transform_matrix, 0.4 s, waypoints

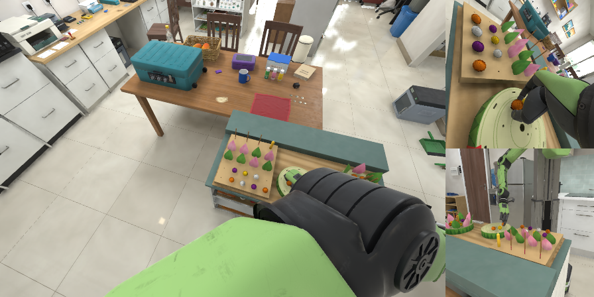R 209 -483 83, 0 -22 -97, 100 0 0, 14, tips 16 26 124, 15 65 125, 7 45 62, -10 43 56. Base. Head -28 58. Camera 111 -33 896, 47 -25 -85, -47 -88 0
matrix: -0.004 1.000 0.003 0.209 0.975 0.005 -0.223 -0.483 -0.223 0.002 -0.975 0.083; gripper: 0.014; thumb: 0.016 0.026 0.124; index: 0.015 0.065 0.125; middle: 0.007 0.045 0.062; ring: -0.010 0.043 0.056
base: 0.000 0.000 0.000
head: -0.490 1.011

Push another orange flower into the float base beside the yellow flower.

matrix: 0.027 1.000 -0.004 0.210 0.974 -0.027 -0.224 -0.482 -0.224 0.002 -0.975 0.072; gripper: 0.000; thumb: 0.018 0.041 0.121; index: 0.017 0.052 0.122; ring: -0.010 0.042 0.056
